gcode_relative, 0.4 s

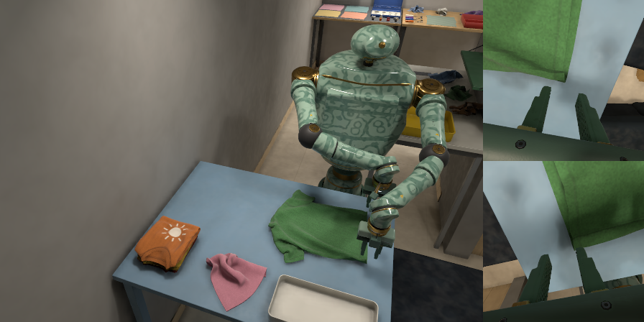R 351 116 75, -9 0 -100, -7 -100 1, 34. L 598 104 74, 0 -1 -100, 6 100 -1, 34. Base. Camera 1480 -74 1072, -76 -24 -60, -29 96 -2

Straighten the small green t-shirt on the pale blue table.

T1 G91 G1 X11.4 Y-11.0 Z23.7 A0.4 B-2.3 C0.0 S36.6
T2 G91 G1 X-6.8 Y-11.1 Z22.3 A0.6 B-0.1 C0.1 S36.9
